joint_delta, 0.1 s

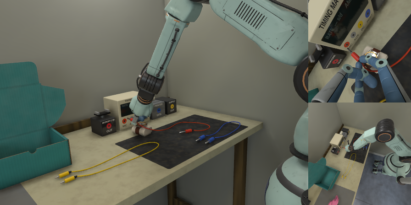R joints -6 39 103 -122 18 -58, 645 4 66, 65 -19 -73, -76 -11 -65, 14, tips 0 27 99, 9 3 145, -8 3 145. Torso joints 290. Base. Camera -154 630 391, 71 -66 -24, -69 -73 -5

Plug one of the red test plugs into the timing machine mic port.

R503519477512498489486t500500500i493500497m507498497 B500500500
